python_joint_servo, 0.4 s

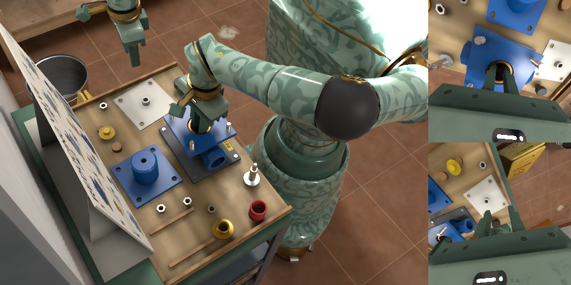R joints 129 47 -108 107 -105 107 -147, 479 -227 144, -1 0 -100, -19 -98 0, 37. L joints 133 8 -115 104 136 -78 113, 436 -1 97, 7 1 -100, 11 -99 0, 17. Torso joints 257. Base. Camera 742 456 898, -33 -42 -84, -83 55 4
right.servo_j([2.245, 0.824, -1.878, 1.868, -1.834, 1.867, -2.558])
right.gripper.move(0.037)
left.servo_j([2.319, 0.145, -2.005, 1.817, 2.375, -1.357, 1.965])
left.gripper.move(0.017)
torso.move(0.257)
base.move(0.000, 0.000, 0.000)

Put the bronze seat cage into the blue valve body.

left.servo_j([2.317, 0.148, -2.003, 1.817, 2.377, -1.355, 1.962])
left.gripper.move(0.012)
